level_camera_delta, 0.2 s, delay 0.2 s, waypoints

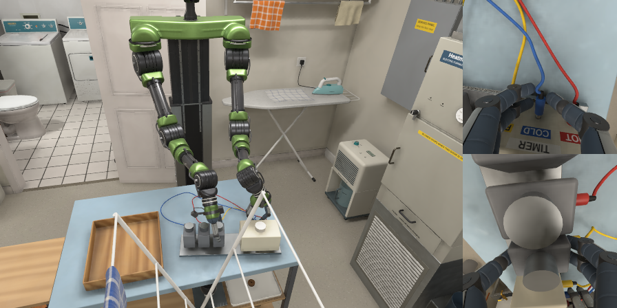R -21 954 860, 22 97 2, -6 0 100, 63, tips 0 -40 145, 12 40 147, -12 40 147. L 145 972 943, -9 99 -10, 99 9 6, 15, tips 0 17 145, 12 -15 147, -12 -16 147. Base. Camera 1889, 2 55 83, 100 -4 0

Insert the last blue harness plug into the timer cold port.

R500499502500500500485t500540486i500467492m500467492 L500500500502500500493t500500500i500511500m500504500 B500500500
